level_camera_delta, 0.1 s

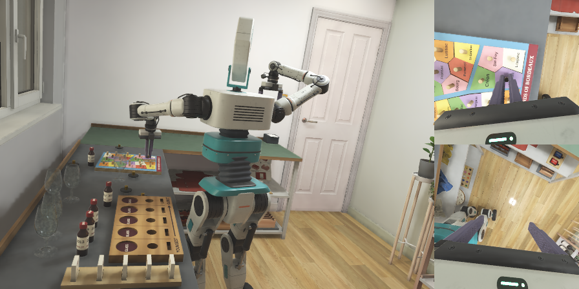R 337 192 1993, 0 100 0, 88 0 47, 128. L -358 564 1961, -3 99 13, 91 -3 42, 11. Base. Camera 614, 3 22 98, 99 -13 0

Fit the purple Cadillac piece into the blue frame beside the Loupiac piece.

R500500500 L498502502500500500489 B500500500
